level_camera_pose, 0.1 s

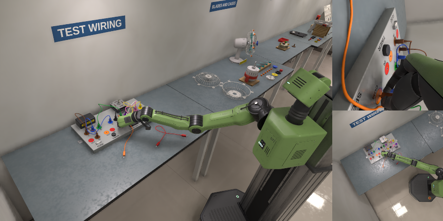R -194 908 1027, -34 67 66, -88 3 -48, 0, tips 13 37 124, 16 57 125, 7 45 63, -10 43 56. Base. Camera 957, 5 61 79, 100 -9 0
R451727507466567566412503452000t500500500i500500500m500500500r500500500 B500500500

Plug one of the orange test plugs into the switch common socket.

R452731507468568566412505452000t506525489i505474487r500499501
